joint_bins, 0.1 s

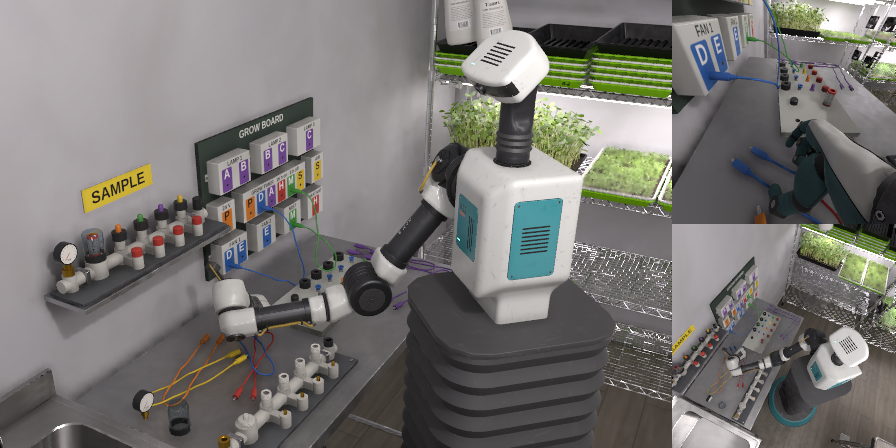R joints 30 5 55 -38 -106 157, 456 -421 24, 22 -45 -87, -90 -44 0, 39, tips 15 10 115, 15 84 116, 6 43 74, -10 40 66, -21 39 60. Torso joints 430. Base. Camera 602 1132 975, -22 -89 -40, -97 24 0

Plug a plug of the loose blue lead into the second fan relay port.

130 129 123 129 131 129 105 128 128 128 128 128 128 128 128 128 128 128 128 128 128 128 128 128 128 128
